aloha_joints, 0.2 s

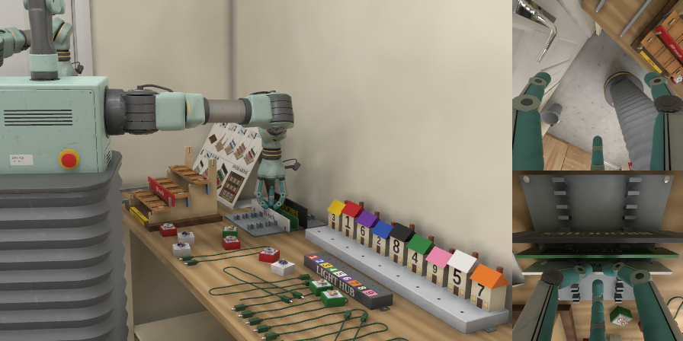R joints 84 74 -106 75 -109 82 -13, 434 -584 54, -1 0 -100, -99 15 1, 20, tips 0 -18 147, 15 9 146, -15 9 146. L joints 111 7 -102 50 -108 118 -88, 614 70 340, 0 0 -100, 0 -100 0, 142, tips 0 82 147, 71 -41 147, -71 -41 147. Torso joints 444. Base. Camera -1576 -348 666, 97 -9 -24, -9 -100 1
[1.936, 0.128, -1.787, 0.873, -1.887, 2.065, -1.543, 1.00, 0.000, 0.082, 0.147, 0.071, -0.041, 0.147, -0.071, -0.041, 0.147, 1.469, 1.284, -1.846, 1.317, -1.909, 1.424, -0.229, 0.14, 0.000, -0.018, 0.147, 0.015, 0.009, 0.146, -0.015, 0.009, 0.146, 0.444, 0.000, 0.000, 0.000]

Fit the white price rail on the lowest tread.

[1.936, 0.129, -1.787, 0.874, -1.887, 2.065, -1.542, 1.00, 0.000, 0.082, 0.147, 0.071, -0.041, 0.147, -0.071, -0.041, 0.147, 1.439, 1.273, -1.843, 1.299, -1.892, 1.390, -0.224, 0.14, 0.000, -0.018, 0.147, 0.015, 0.008, 0.146, -0.015, 0.009, 0.146, 0.444, 0.000, 0.000, 0.000]
